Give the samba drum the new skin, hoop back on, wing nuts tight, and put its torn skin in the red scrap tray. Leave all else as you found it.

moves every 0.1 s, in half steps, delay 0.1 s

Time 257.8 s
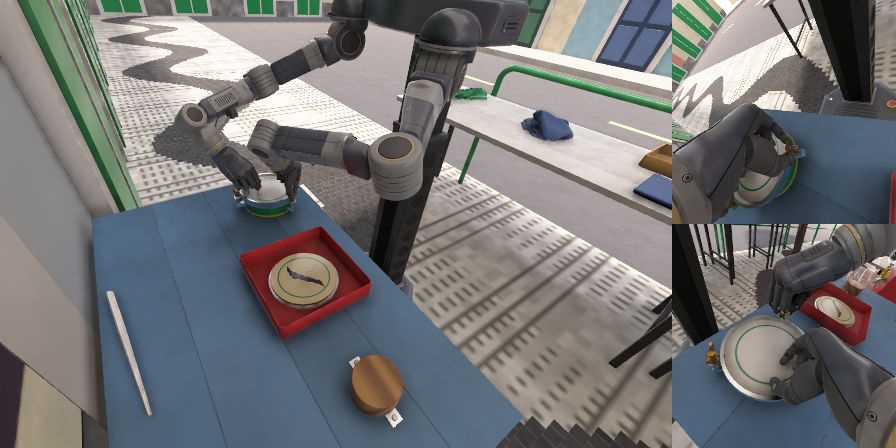C540 R443623441521594527579500439012t519527623i517565623m506544573r490540564l478539559e441568509 L475620430500600500471500404004t516467623i515439625m506456573r490460565l478461559e531559366

L502498499500518500500t499497499i501504499m500500497r500500497l501499497
Lt498499500i500502500m500500497r500500497
Lt498498500m500500497l500500498
L503500501500504500500m500500497r500499498l500499498
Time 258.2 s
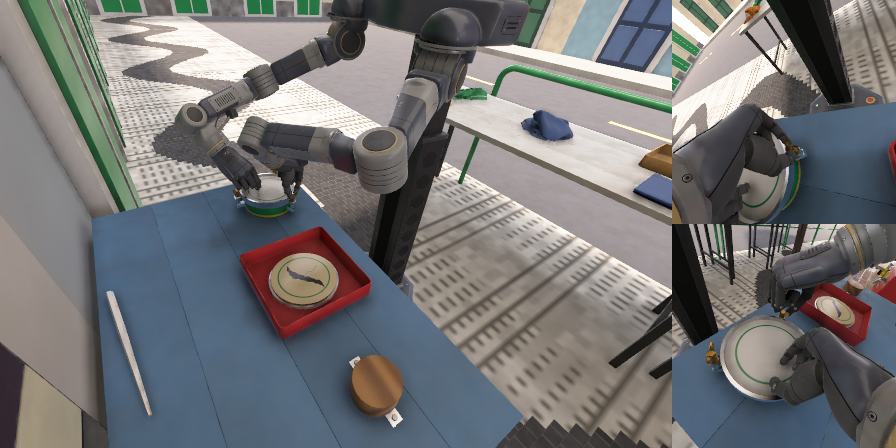C540 R443623441521594527579500439012t519527623i516565623m506544573r490540564l478539559e441568509 L475620430500600500456500410004t516467624i515439625m506456569r490460561l479460555e524558369

L500500500500522500500t498498500i500502499
L500500500500540500500t498499499m500500499l500499500
L501500502500546500500i500501499m500500501r500500501l500501501e456486523
L503500501499542498500t497500500m500501502l500501502
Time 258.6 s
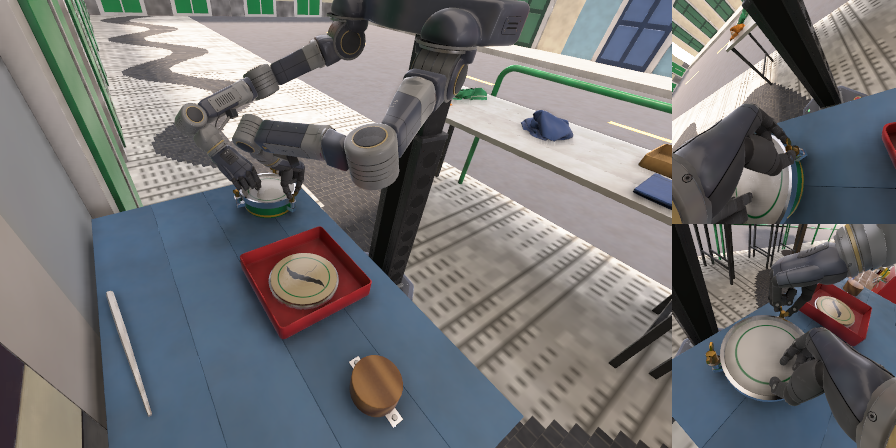C540 R443623441521594527579500439012t519527623i516565623m506544573r490540564l478539559e441568509 L475620430500600500439500421005t517467624i515439625m507456567r490459560l479459554e520558371

L503498501499526498500t498499500i500501500m500501503r500500502
L502498499500510500500t498497500i500503500
L500500500t498496499m499500500
Lt498498499
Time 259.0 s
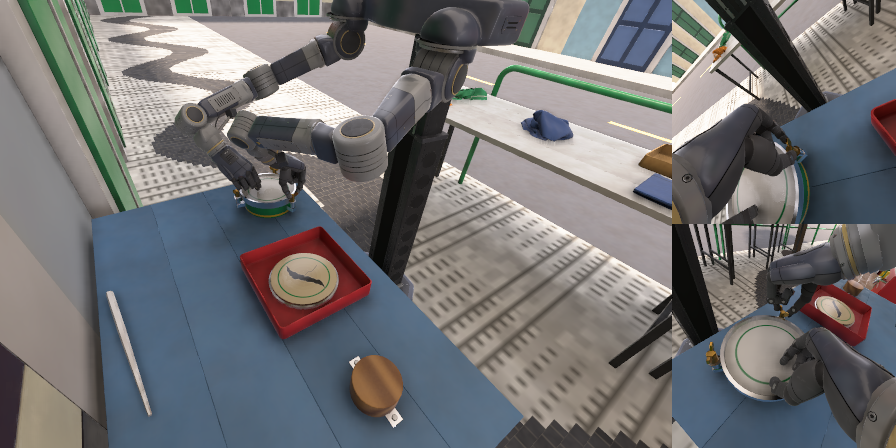C540 R443623441521594527579500439012t519527623i516565623m506544573r490540564l478539559e441567509 L475620430500600500427500432005t518467624i515438626m507457570r490459562l478460556e515556374

L502500499500504500500i500502499
L502500499500522500500t497499500m500500501l501500501
L500500500500540500500t497499500i500501499r500500501
L500500500500548500500m500500502e460486528
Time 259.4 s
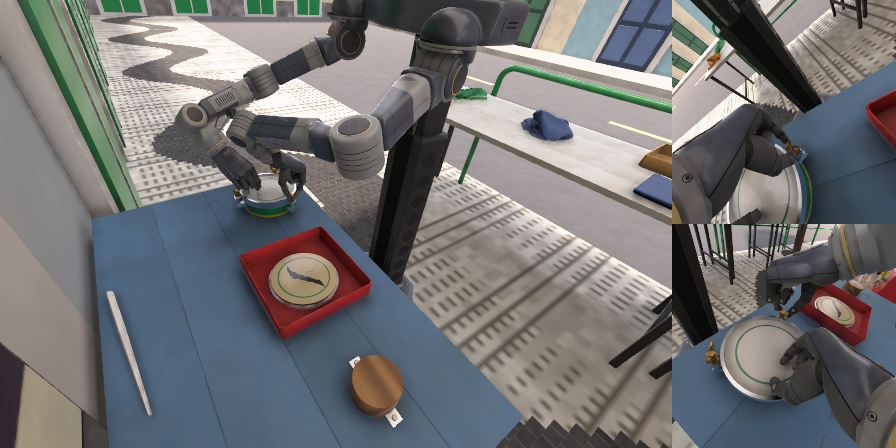C540 R443623441521594527579500439012t519527623i516565623m506544573r490540564l478539559e441567509 L475620430500600501420500440006t518468624i515438625m506457570r490459562l479460556e514556375

L502500499498544501500t497500500r500500501l500500501
L502500499498526501500m500500502r500500501
hold
L502500499r500500501l500501501
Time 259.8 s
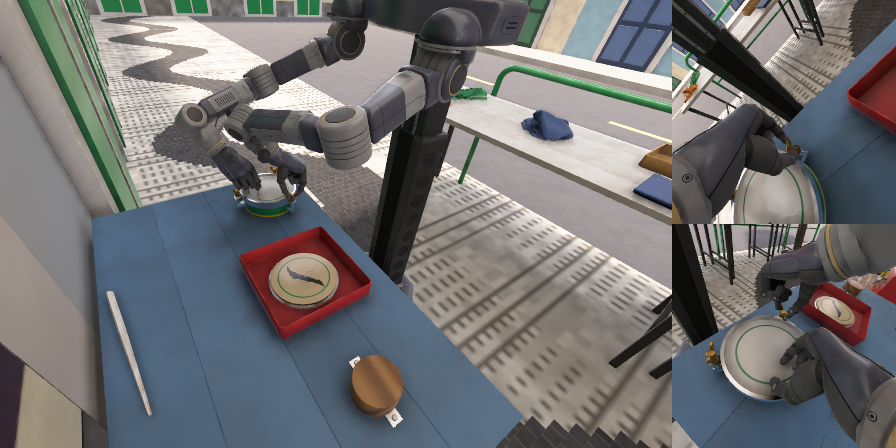C540 R443623441521594527579499439012t519528623i516566623m506544573r490540564l478539559e441568509 L475620430500600500408500462006t520468624i515437625m506457572r490459563l479460557e508553379

Li500502500
L502500499499506498500
L502500499500528500500
L502500499500544500500e472488524
L502500499500532500500
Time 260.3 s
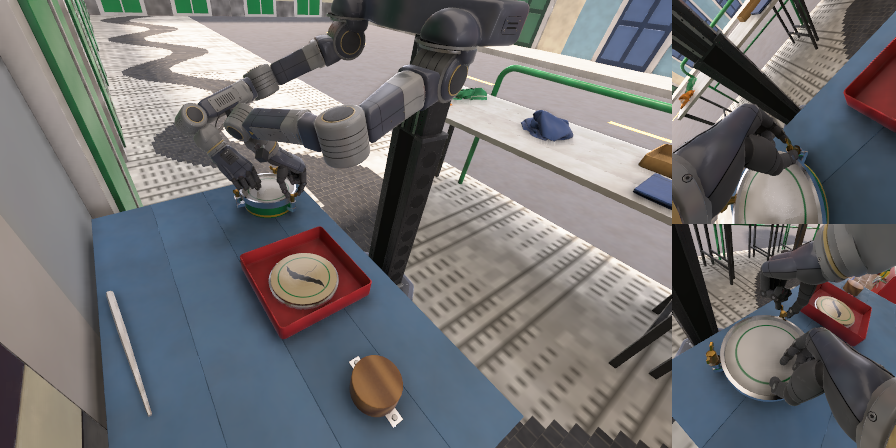C540 R443623441521594527579500439012t519527623i516566623m506544573r490540564l478539559e441568509 L475620430500600500405500470006t520468625i515437626m506457572r490459564l479461558e506553381

hold
hold
L501500497500520500500
L502500499500536500500
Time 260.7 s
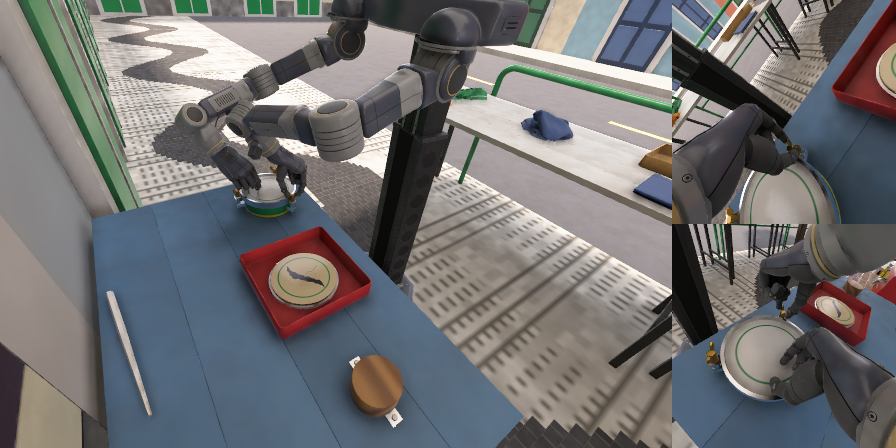C540 R443623441521594527579500439012t519528623i516566623m506544573r490540564l478539559e441568509 L475620430500600500401500483006t522468625i515437626m506457572r490459564l479461558e504552382

L502500499499528498500
hold
hold
L502500499500508500500e490486507
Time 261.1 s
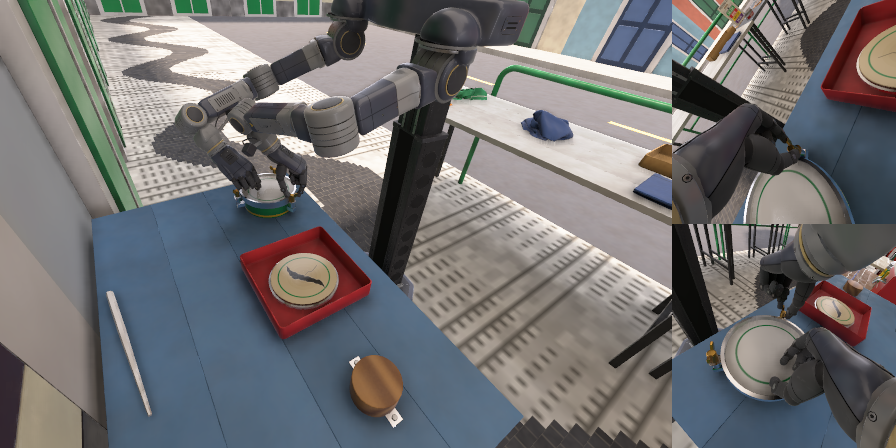C540 R443623441521594527579499439012t519528623i516566623m506544573r490540564l478539559e441568509 L475620430501600500400501501006t523468625i515437626m506457572r490459564l479461558e502551385

L500500500500516500500e488476508
L500500500498518501500
L502500499500516500500e492482506
L502500499500510500500
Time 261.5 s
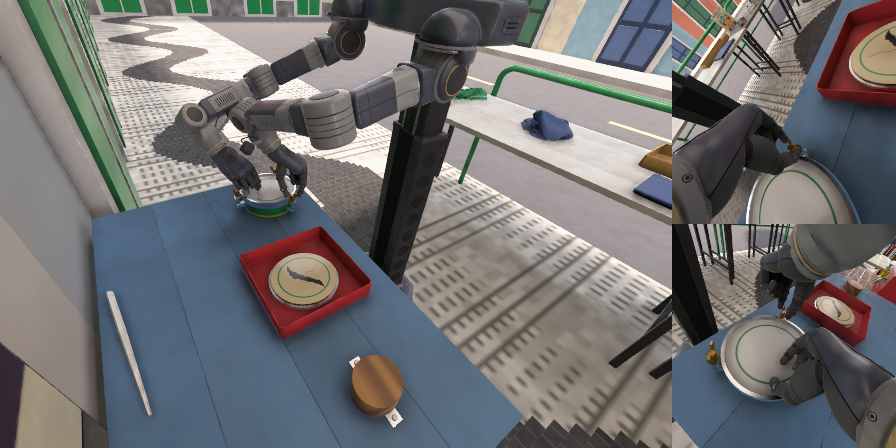C540 R443623441521594527579500439013t519527623i516566623m506544573r490540564l478539559e441568509 L475620430500600500400500509006t524468624i515436626m506457572r490459564l479461558e500548386

hold
hold
L500500500500472500500
L500500500500442500500t492500500m500500501r500500501e527514472
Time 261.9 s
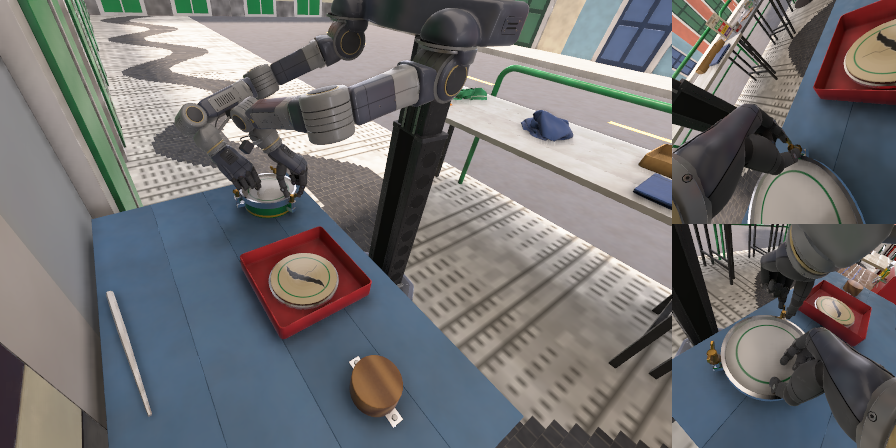C540 R443623441521594527579500439013t519527623i516566623m506544573r490540564l478539559e441568509 L475620430500600500401500512006t524468624i515437626m506457572r490459564l479461558e499546387

L502500499500436500500t492501500i500500499l500500501
L501500502500444500500t494503500i500497500m500500501e530510470
L501500502501456502500t496505500i500495500m500500501r500500501
L501498502501468502500m500500501
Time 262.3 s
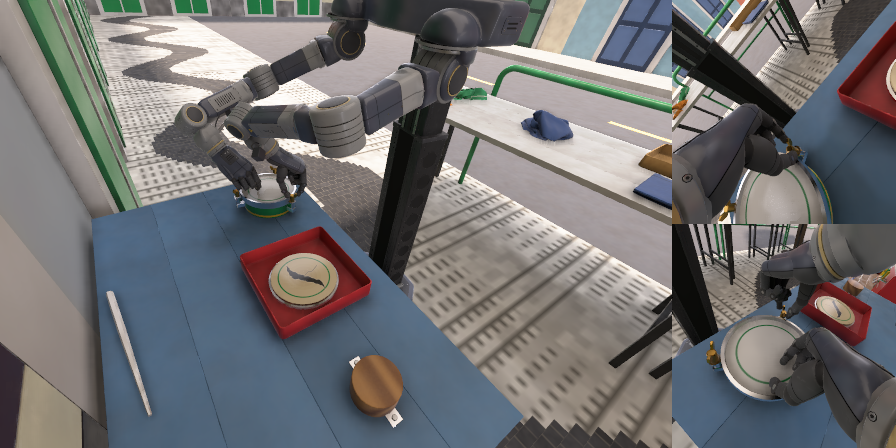C540 R443623441521594527579500439013t519527623i516566623m506544573r490540564l478539559e441568509 L475620429500600500405500469007t518469625i515437625m506457573r490459565l478461559e505549381

L501496502502474499500t498504500
L500492500500474500500t499501500
L500478500500468500500e523488478
L500464500500464500500t500495500i500504500
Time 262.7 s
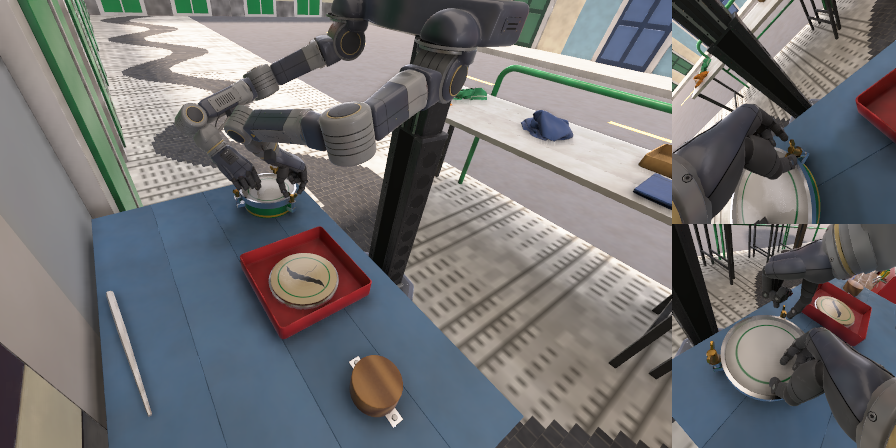C540 R443623441521594527579500439013t519527623i516566623m506544573r490540564l478539559e441568509 L475619430500600500415500448014t515474625i515433625m506457574r490459566l478461559e510550376

L496472506500462500500t500493499i500505499
L493490514500458500500t501482495i502516495m500500498r500500498l501499498
L488498521500448500500t500496499i500504499m500499500r499500500l501500500e525508484
L484498527500434500500t501490497i501510497m500500498r500500498l500500499e533508480
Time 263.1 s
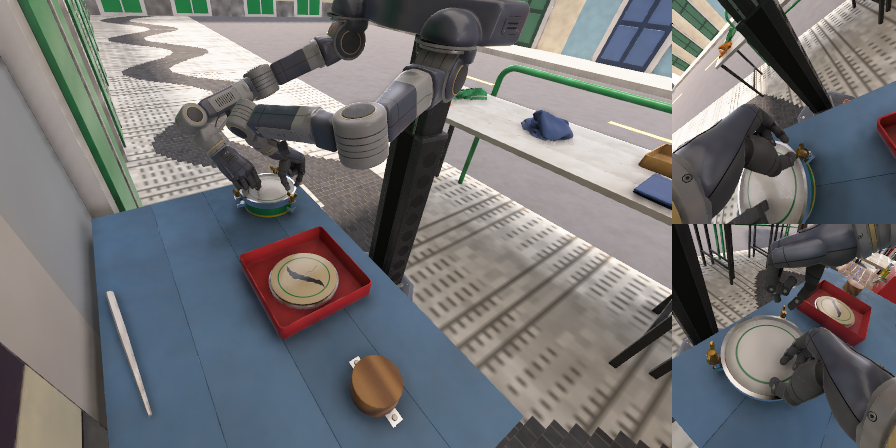C540 R443623441521594527579500439013t519527623i516566623m506544573r490540564l478539559e441568509 L475614431500600500434500425002t515465623i516440624m506457574r490459565l479461559e515549372

L483498530500422500500t500504502i499495502m500500501r500500501l500500501e540508477
L482498533500416500500t500507502i499494502l500500501e544504475
L483498534501414502500t499509502e542494476
L483496534501414502500e531482481
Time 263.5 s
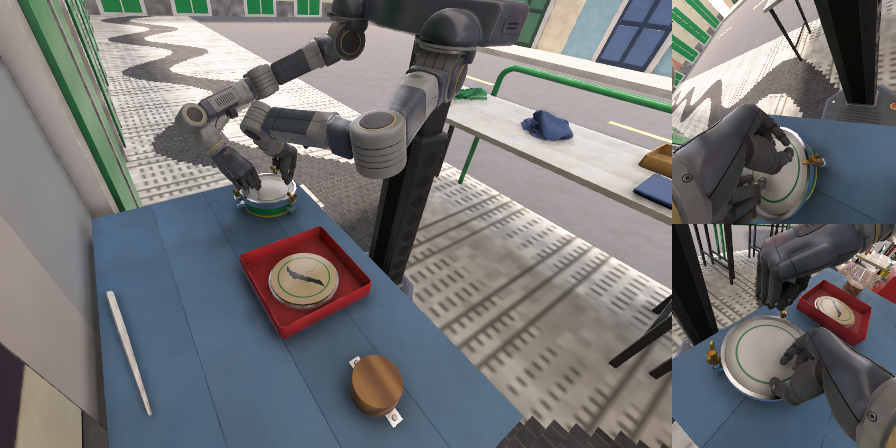C540 R443623441521594527579500439013t519527623i516566623m506544573r490540564l478539559e441568509 L471613438500600500484500401000t516463623i516442624m506456574r490459565l479461559e523550367

L484496532500422500500e514468487
L484498527500432500500e493442494
L485500525500438500500
L489498523501444502500e469436514
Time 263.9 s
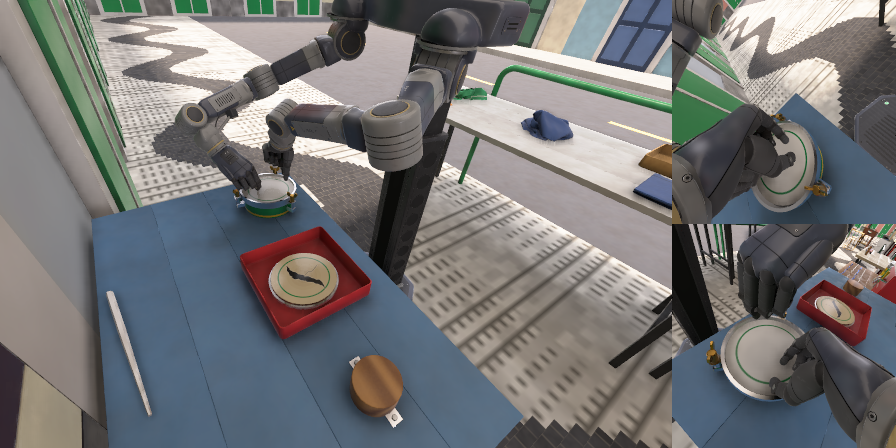C540 R443623441521594527579500439013t519527623i516566623m506544573r490540564l478539559e441568509 L467613444500600499542499409006t515469624i516439625m506456574r490459566l479461559e526542364

Re500502500 L491498522501450502500e468450517
L492498521502452499500e476488514
Re504504498 L491498522502446499500e481538511
L486498527500436500500e475572518
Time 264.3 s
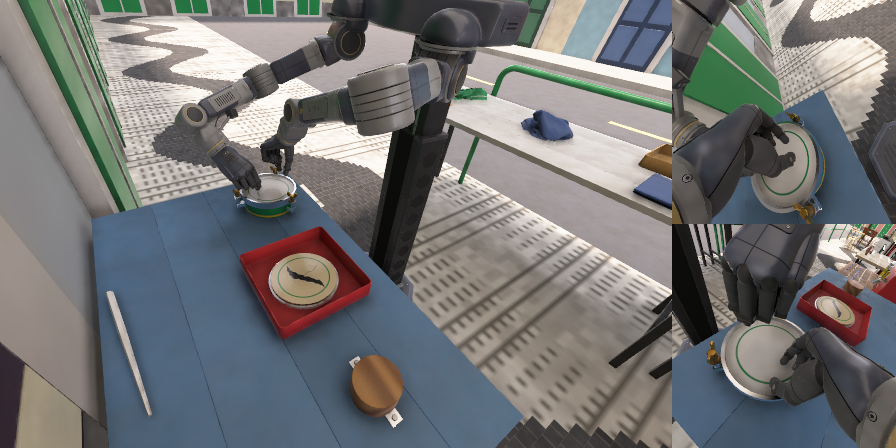C540 R443623441521594527579500439013t519527623i516566623m506544573r490540564l478539559e441567509 L465612449500600500573500432007t515469624i516439625m506456574r490459566l479461559e520533367

L481496529498426501500e459580535
L479496530498418501500e440572557
L479498534501412502500e428564578
L479500536500412500500e423554596
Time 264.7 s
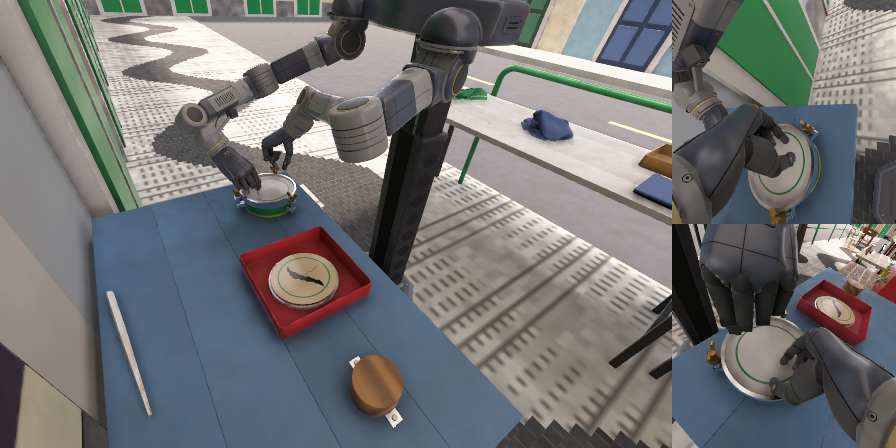C540 R443623441521594527579500439013t519527623i516566623m506544573r490540564l478539559e441567509 L461612455500600500598500479007t515469624i516439625m506456574r490459566l479461559e511548375

L482504533497414499500e428544605
L484510527497422499500e443536600
L489512523498434501500e460530585
L492512517498450501500
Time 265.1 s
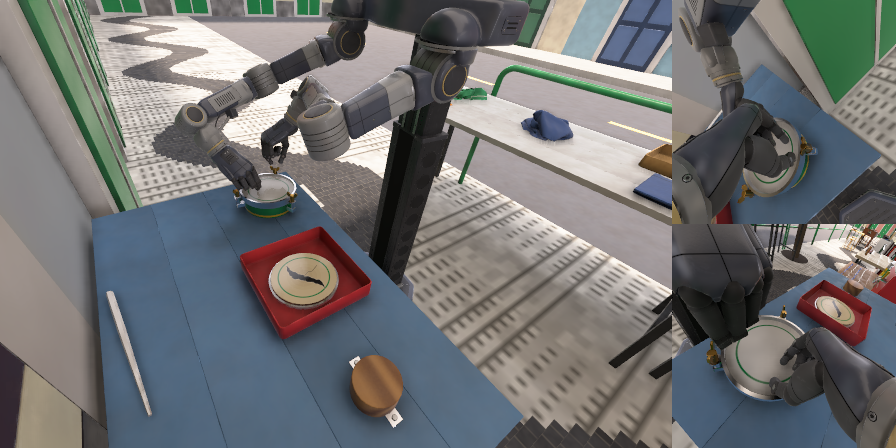C540 R443623441521594527579500439013t519527623i516566623m506544573r490540564l478539559e441567509 L457612462500600500591500540007t515469624i516439625m506456574r490459566l479461559e497558396

L495510513500466500500
L498504505500482500500
hold
hold
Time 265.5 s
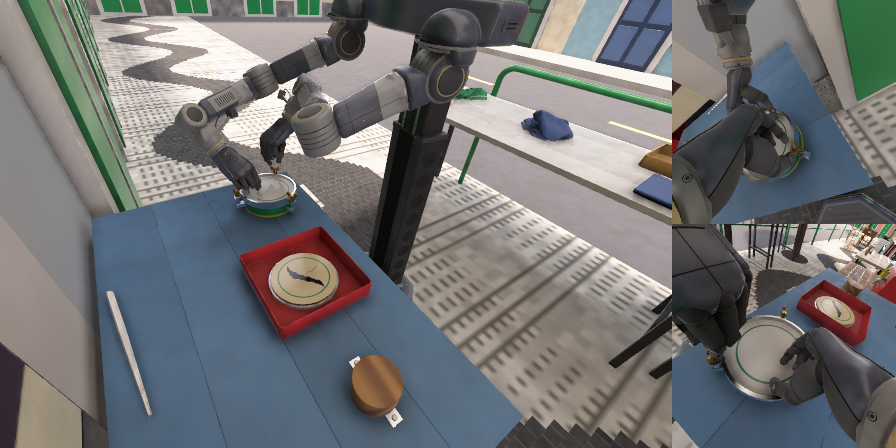C540 R443623441521594527579500439013t519527623i516566623m506544573r490540564l478539559e441567509 L456614465500600500577500564007t515469624i516439625m506456574r490459566l479461559e493562406

L500504500500504500500
L500522500500518500500
L502538499500534500500
L502528499500558500500e521486446
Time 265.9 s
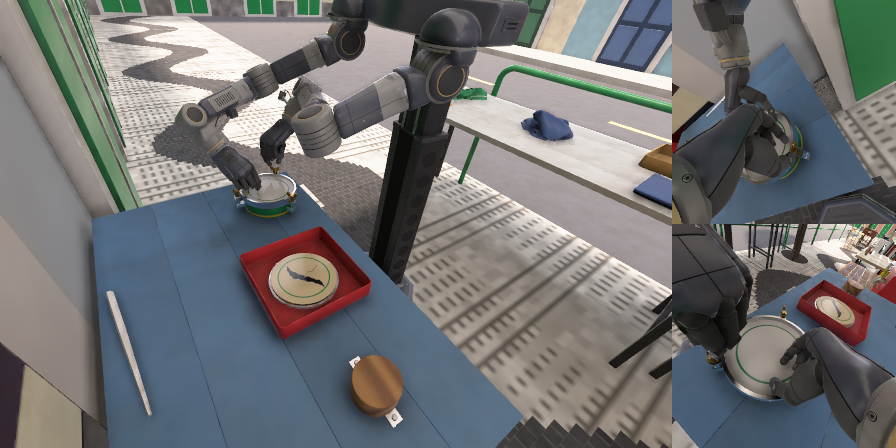C540 R443623441521594527579500439013t519527623i516566623m506544573r490540564l478539559e441567509 L456616465500600500580500560007t515469624i516439625m506456574r490459566l479461559e494563405

L502508499500580500500e525464426
L502500499502588499500e533460420
L502500499502590499500
L502500499500590500500e534448436
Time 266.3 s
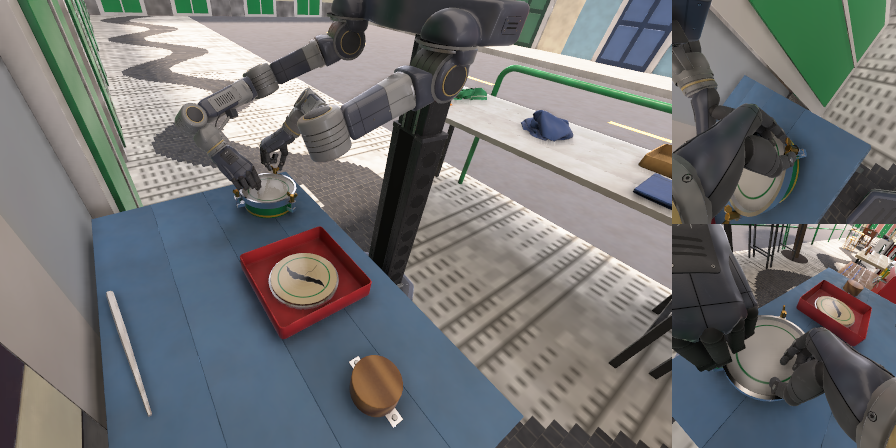C540 R443623441521594527579500439013t519527623i516566623m506544573r490540564l478539559e441567509 L456620465500600500600500510007t516469624i515438625m506456574r490459566l479461559e499557391

L503500501500588500500t499499500
L501500502502580499500e512428468
L501500502502572499500t497500500i500501500
L503500501502564499500i500502500
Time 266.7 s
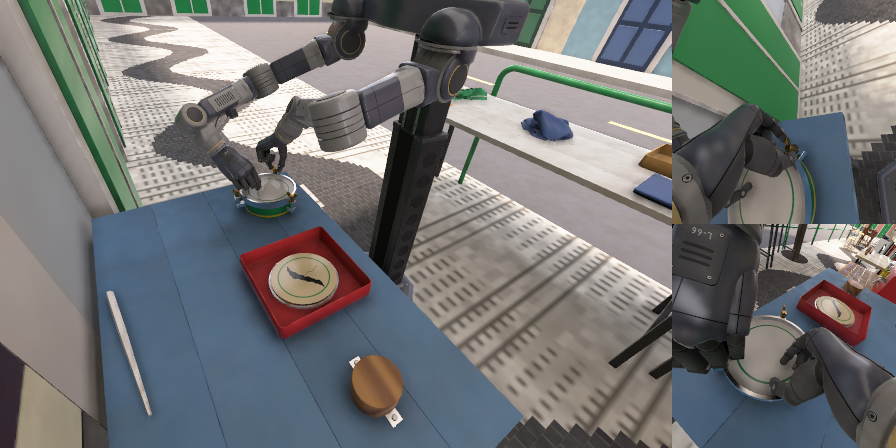C540 R443623441521594527579500439013t519527623i516566623m506544573r490540564l478539559e441567509 L456620465500600499585500447007t517469624i515436625m506456574r490459566l479461559e504544381

L501500502502554499500
L498500501500548500500
L501500502500546500500t495500500i501504499e510538489
L503500501502540499500t493499500e518568483
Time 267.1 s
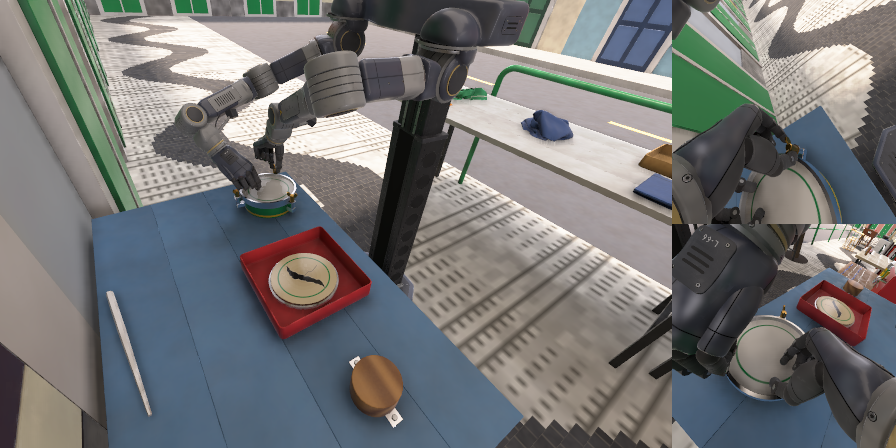C540 R443623441521594527579500439013t519527623i516566623m506544573r490540564l478539559e441567509 L456620465500600499556499417008t519469624i515436626m506456574r490459566l479461559e502532382

L503500501502524499500t491499500
Li501504499
Lt490498499
Lt489498499i501505499
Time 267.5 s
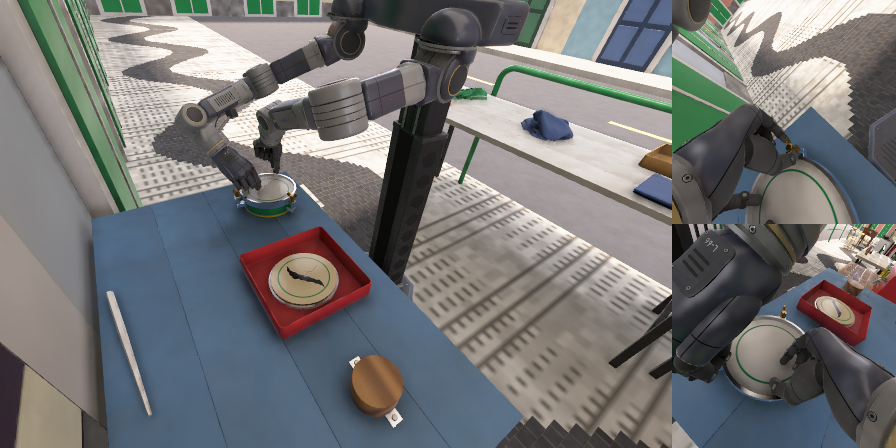C540 R443623441521594527579500439013t519527623i516566623m506544573r490540564l478539559e441567509 L456620465500600500541500409008t519469625i515436626m506456574r490459566l479461559e504541380

Lt489498499
Lt489498499
L503500501t488498498
Li501506499
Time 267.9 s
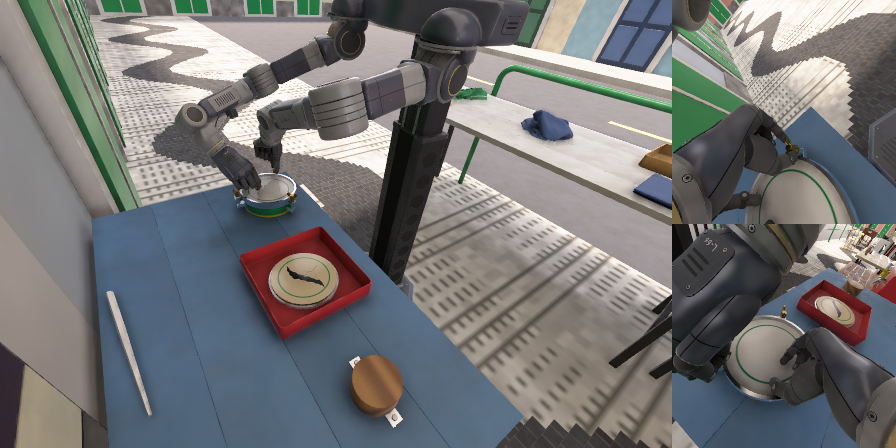C540 R443623441521594527579500439013t519527623i516566623m506544573r490540564l478539559e441567509 L456620465500600500541500409008t518469625i515436626m506456574r490459566l479461559e504541380

L503502501t488497498
Li501506498
L503500501t488497498i501506498
Li501507498
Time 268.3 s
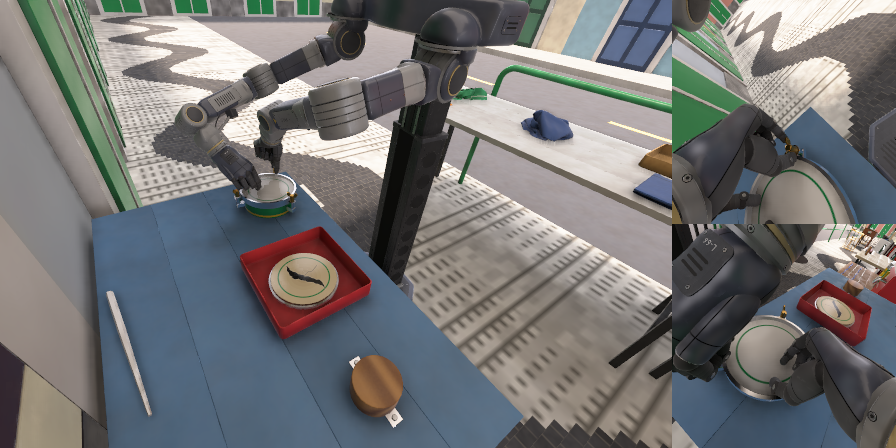C540 R443623441521594527579500439013t519527623i516566623m506544573r490540564l478539559e441567509 L456620465500600500541500409008t516469625i515436626m506456574r490459566l479461559e504541380

hold
hold
L500500500500524500500
L500500500500546500500
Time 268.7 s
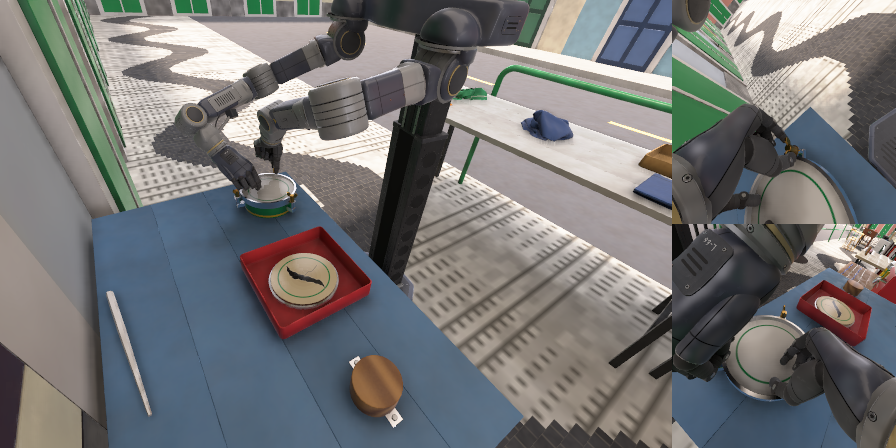C540 R443623441521594527579500439013t519527623i516566623m506544573r490540564l478539559e441567509 L456620465500600500541500409008t515469625i515437626m506456574r490459566l479461559e504541380

L501500502501554502500t488496498i501508498
L501500502501552502500
L503500501500534500500
Lt487495497e494502507
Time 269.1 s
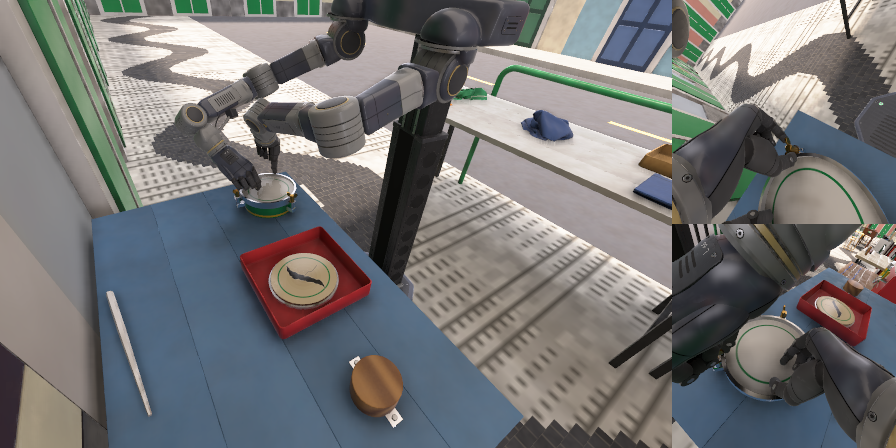C540 R443623441521594527579500439013t519527623i516566623m506544573r490540564l478539559e441567509 L456620465500600500507500400008t517470625i515436626m506456574r490459566l479461559e504550382

Lt486495497
Li502509497
L503500501500508500500
L501500502500534500500
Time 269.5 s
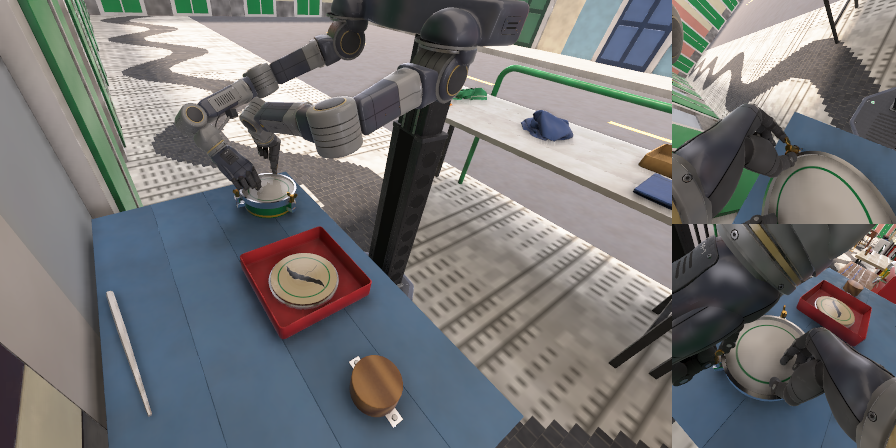C540 R443623441521594527579500439013t519527623i516566623m506544573r490540564l478539559e441567509 L456620465500600500503500400009t517470624i515437626m506456574r490459566l479461559e503550383

L501500502500558500500t485494497e470512540
L501500502500544500500t490496498i501506498
L501500502500518500500t495493498i501507498m500500499l500500499
Lt497489497i502510497m500500497r500500497l500500497
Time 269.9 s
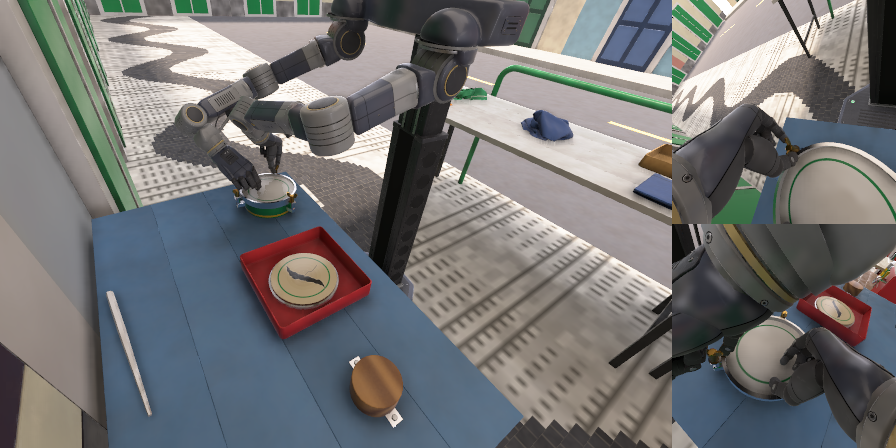C540 R443623441522594527579499439013t520527623i516566623m506544573r490540564l478539559e441567509 L456620465500600500476500403009t519470625i515437625m506456574r490459566l479461559e499552388

Lt497485496i503514496l501500497
L503500501500506500500t496485495i502515495m500500497r500500497
L504500500500526500500i502514496m500500497r500500497l501499498
L504500498500542500500t495489496i502512496m500500497l501499498
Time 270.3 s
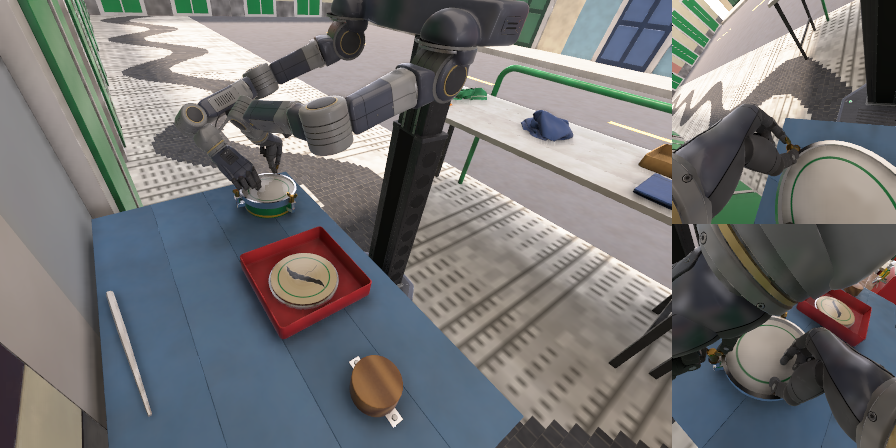C540 R443623441522594527579499439013t520527623i516566623m506544573r490540564l478539559e441567509 L456620465500600500474500404005t522467624i515438625m506456571r490459563l479461556e499552389

L503498501500532500500t493491498i502511497m500500497r500500497l500500498
Lt491493498i502510497m500500497r500500497l500500498
Lm500500497l500500498
R503518505501500502500 L501500497t489497499i501507498m500500497r499499497l500499498
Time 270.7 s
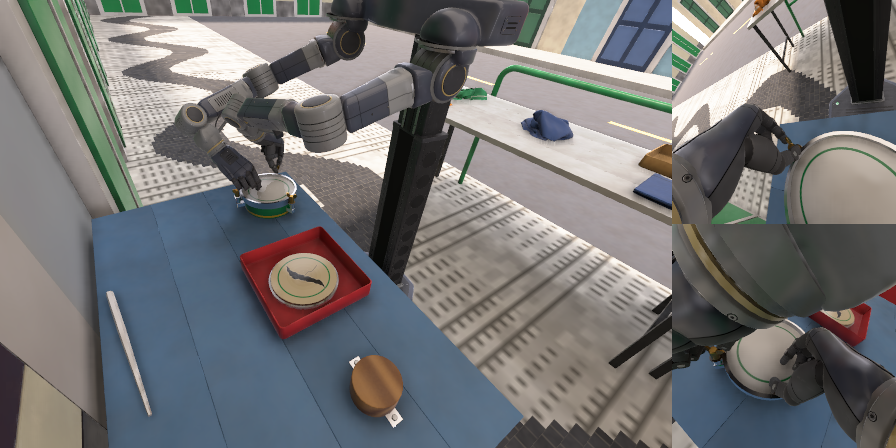C540 R443623441522594527579499439013t520527623i516567623m506544573r490540564l478539559e441567509 L456620465500600500455500411001t527463623i515439625m507456567r491459559l479460554e496553393

Lt489499500i501505499m500500497r499499498
Lt489501501i501504499m500500499r499498500l500499500
L501500497500496500500t489502501i500502499m500500502r500499502l500500501
L501500497500470500500t489503501m500500504r500500503l500500503e515496475
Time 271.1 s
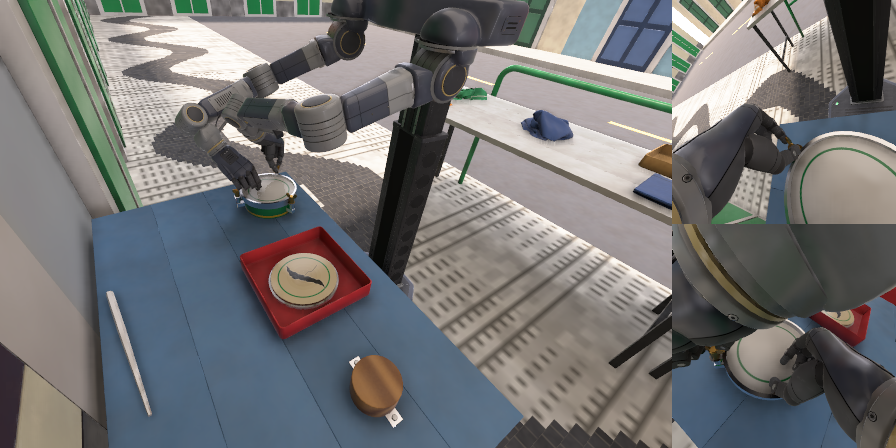C540 R443623441521594526579499439013t520527623i516567623m506544573r490540564l478539559e441567509 L456620465500600500455500411001t526463623i515438625m507456564r490458557l479459552e496553393

L501500497500446500500t492503501m500500502l500500502
L499500498500440500500t491504501i500501500m500500502r500501503l501501502e531492457
L498500501502444499500t493507501i500497500m499499503r500501504l501502503
L498498501502456499500t495508501i500495501m499498504r500501505l500501502
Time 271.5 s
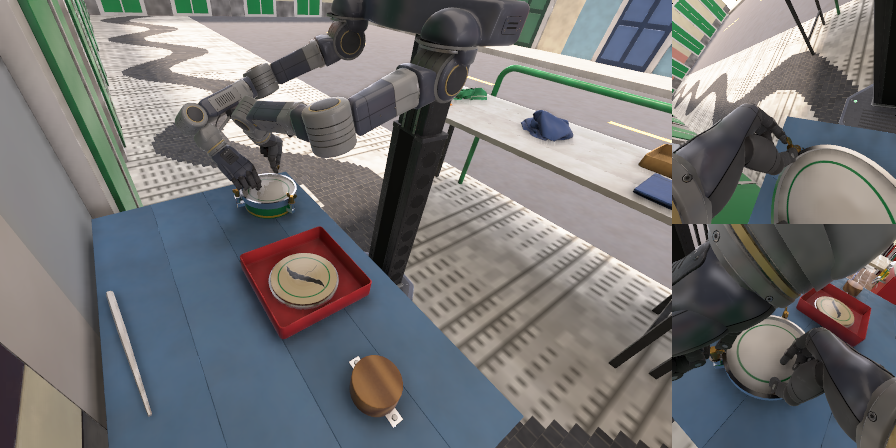C540 R443623441521594526579499439013t520527623i516566623m506544573r490540564l478539559e441567509 L456620465500600500487500401003t520465624i515439625m507456567r490459561l478460555e501551386

R502516504i499507502 L500498500500468500500t496507500i500495500m500499504r500501503l500500502e511482481
R502506504t496493502i499508502r500500501 L500496500501472502500t496505500m500500502r500500502l500500502
R503498505t496492502i499509502m500500501 L500496500501476502500m500500502r500500501
R502496504t496492501r500500501l500500501 L501496502500486500500m500501501r500500501l500500502e510514493
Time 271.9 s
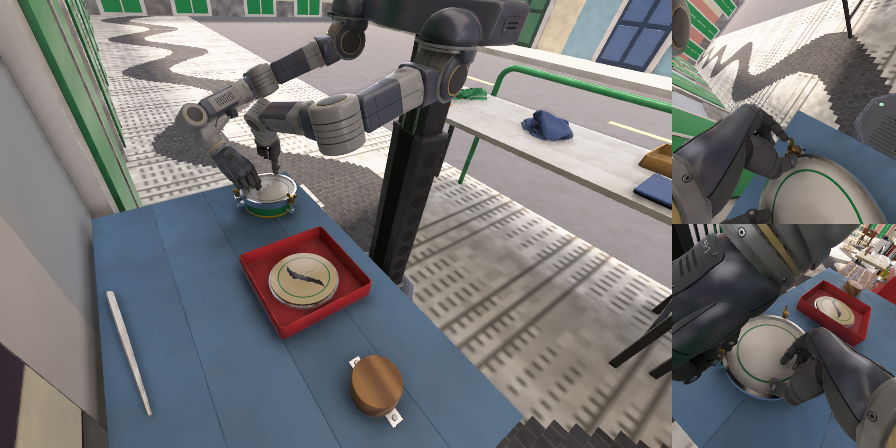C540 R443623441521594527579500439015t519525623i516567624m506544573r490540565l478539559e441567509 L456620465500600500516500401015t516474624i516434625m506455572r490460565l478461558e504548381

Ri499505500r500500501 Lt498500500e515550499
Rt498496500 Lm500501501e521570503
Rt498497500 Ll501500500e524574509
Rt498497500 Lt500498499m500501501e524572513
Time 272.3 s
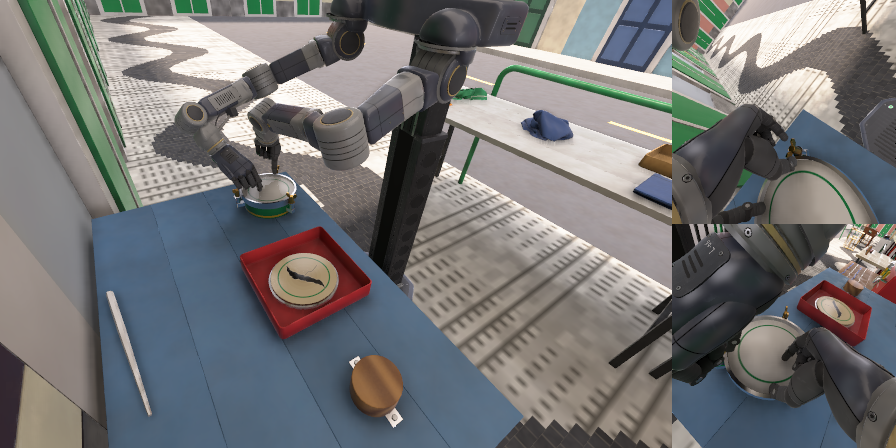C540 R443622441521594527579500439026t516519624i515576625m506544574r490540566l478539560e441567510 L456619465500600501522501402016t514475625i516433625m506456573r490460566l478461559e508556380

Rt498497500 Lt501498500e523570520
Le524570527
R503500501 Lt501499500e522566532
Le521562534
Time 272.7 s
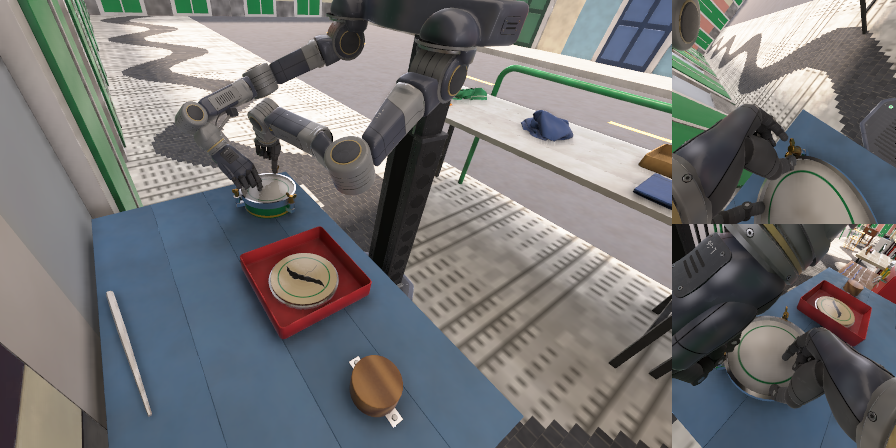C540 R443622441521594527579500439027t515518624i515576625m506544574r490540566l478539560e441567510 L456619465500600501522501402014t514474624i516433625m506457574r490460566l479461559e513572384

Le521558539
Le519554544
Le517550545
Rt500498501 Le516544548
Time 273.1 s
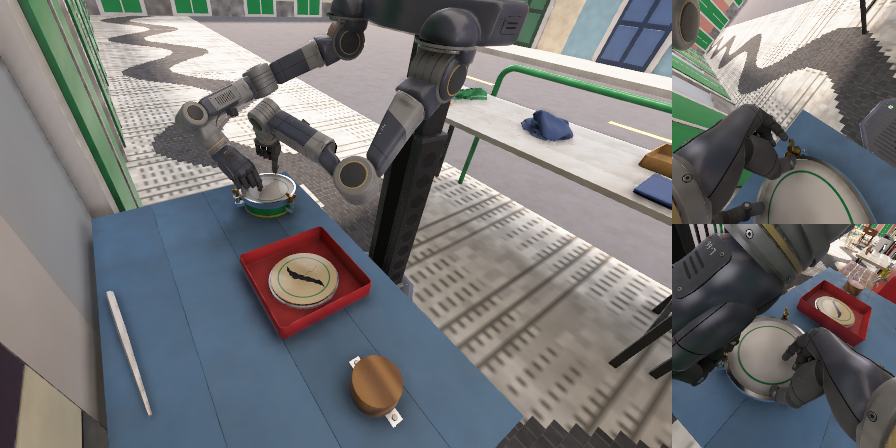C540 R443622441521594527579500439028t514517624i515576625m506544574r490540566l478539560e441567510 L456619465500600501522501402013t515473624i516433625m506457574r490460566l479461559e518585393

Le514540549
Le512534550
Rt500498500i500501500 Le510530550
R501486502 L503488501500490500500e511524543
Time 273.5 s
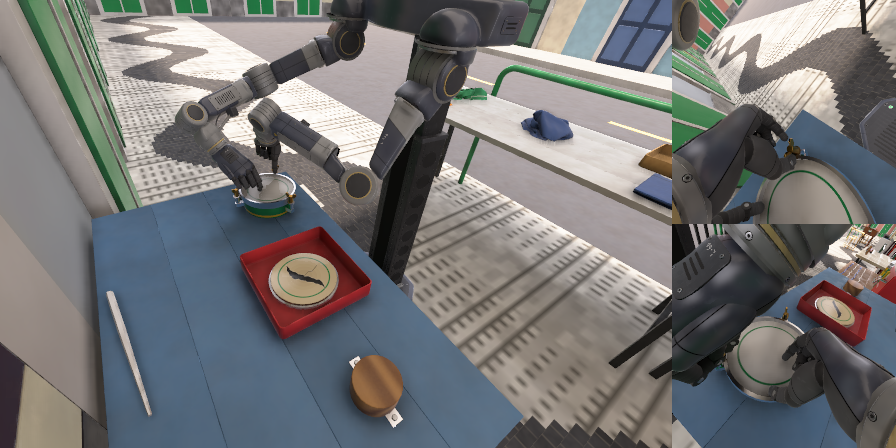C540 R443622441521594527579500439029t515516625i515576625m506544574r490540566l478539560e441567510 L456619465500600501522501402013t515473624i516433625m506457574r490460566l479461559e521594404

R501466502 L503468501500474500500e510516526
R492452506 L502452499498474501500
R479450516t500501500 L504448498
R477448517 L507452486503488507500
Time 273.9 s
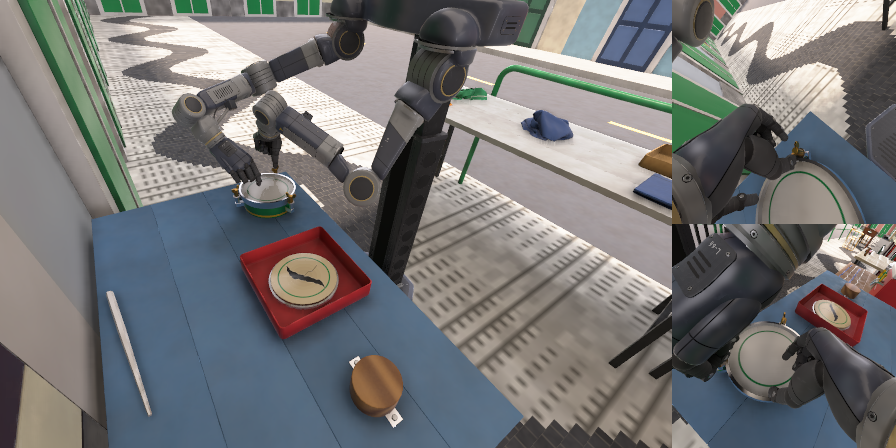C540 R442616442521594527579500439031t515515625i515577625m506544574r490540566l478539560e439565511 L456613465500600500535500406013t515473624i516433625m506457574r490460566l479461559e523597410

R488446512 L513460467508474516500
R500450518491512500500e491490546 L521470450512460525500
R503458534475530499500 L526476442515454528500
R500466551463540497500 L526478442515454528500
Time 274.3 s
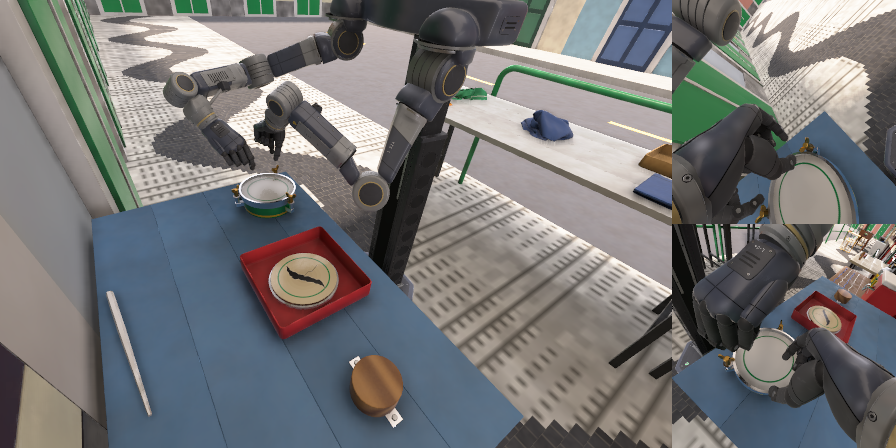C540 R439605445522595523577498436030t515516625i515577625m506544574r490540566l478539560e437561517 L458605458488599505551510415013t515473624i516433625m506457574r490460566l479461559e532602410

R497472559459546497500 L525480444514454529500
R495476560459548497500 L523482445514454529500
R499476558459546497500e590574606 L524482442514454529500
R500476555459546497500e607574587 L523482441514454529500
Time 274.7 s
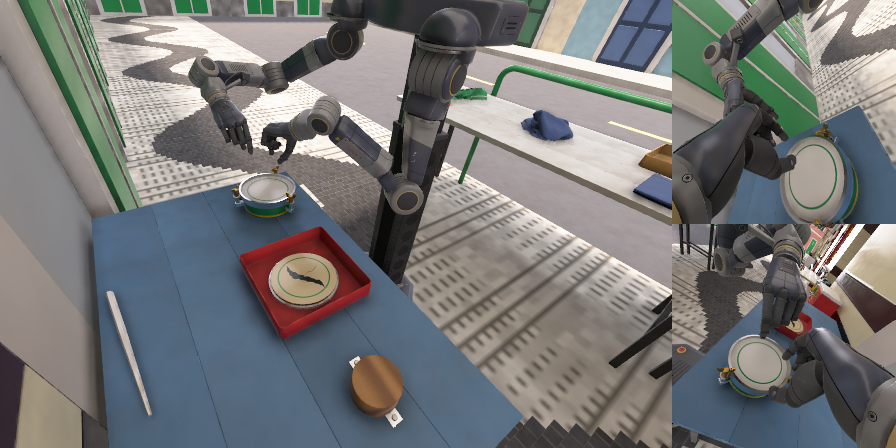C540 R438599456525596487551475418030t515516625i515577625m506544574r490540566l478539560e447575546 L462600446464593508573533440013t515473624i516433625m506457574r490460566l479461559e556610425

R501478555459546497500e625578563 L524482442514452529500
R502480556459546497500e638580535 L524482442514452529500
R500480557459546497500e646578504 L524484442514454531500
R500482551463542497500 L522484443514454531500
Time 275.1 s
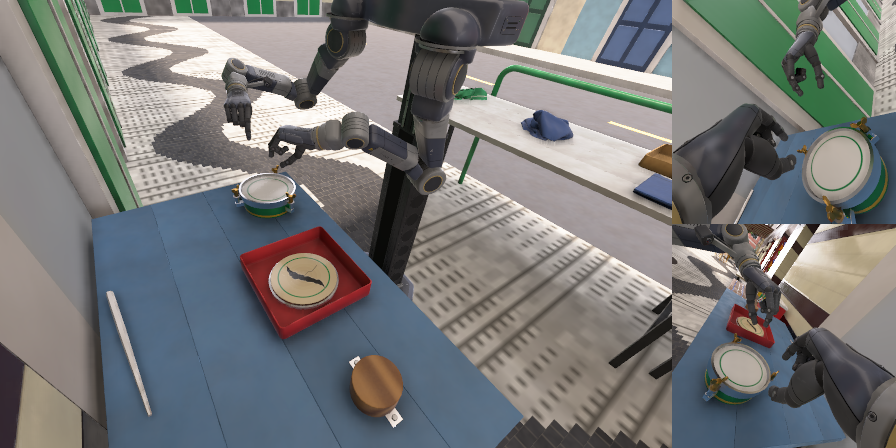C540 R438593467515585450521448417030t515516625i515577625m506544574r490540566l478539560e475592560 L466595432443582501579555473013t515473624i516433625m506457574r490460566l479461559e575606449

R501484539471536498500 L522484443515454528500
R502490523482524500500e573538448 L519484447515456526500
R502496508493508499500e528516469 L516486455511462524500
R501500502e504502494 L511492471507476514500
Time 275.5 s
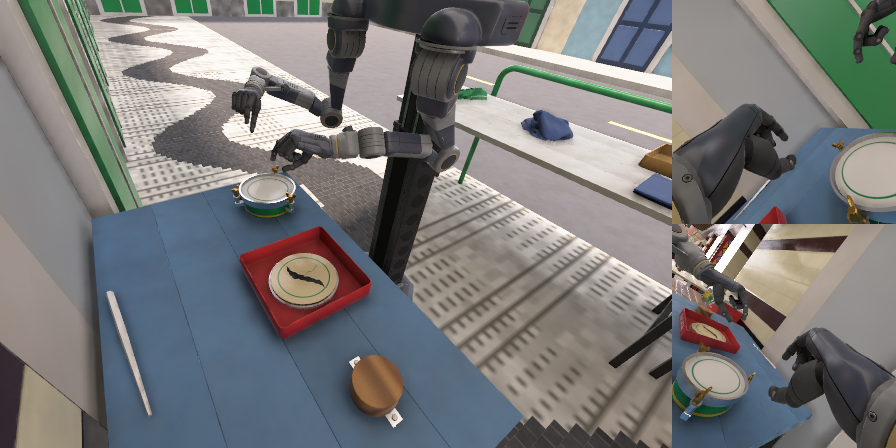C540 R437589475499571430499430429030t515516625i515577625m506544574r490540566l478539560e499604551 L469591420428569487569572506013t515473624i516433625m506457574r490460566l479461559e586596465

Re499498503 L504498489503490505500
hold
L503498501
hold
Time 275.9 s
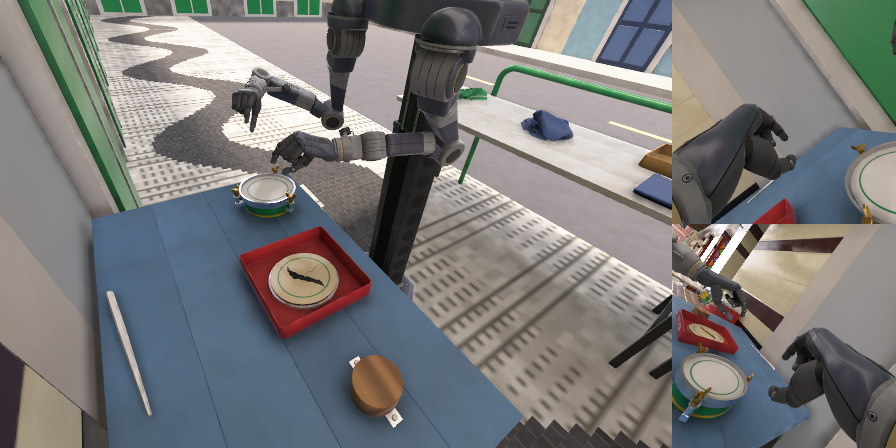C540 R437590475499571429499429429030t515516625i515577625m506544574r490540566l478539560e500605550 L470590416426565481563576516013t515473624i516433625m506457574r490460566l479461559e589594467

hold
hold
L502498499
hold
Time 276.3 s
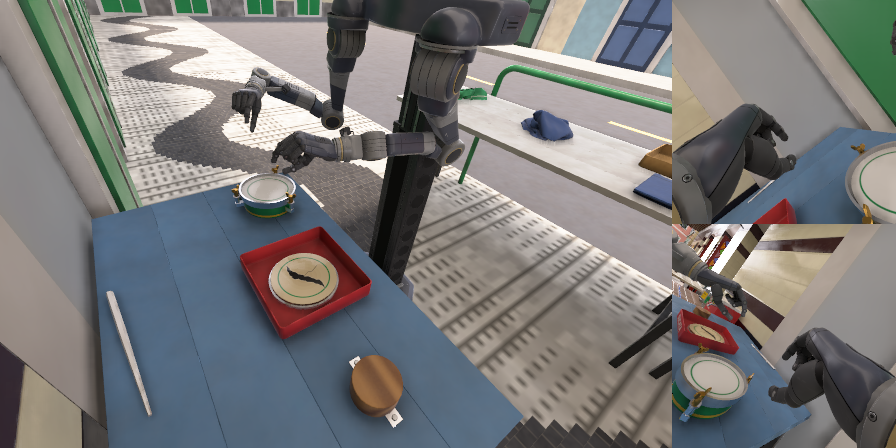C540 R437590475500571429499429429030t515516625i515577625m506544574r490540566l478539560e500604550 L471590416426565481563576516013t515473624i516433625m506457574r490460566l479461559e589593467

hold
hold
hold
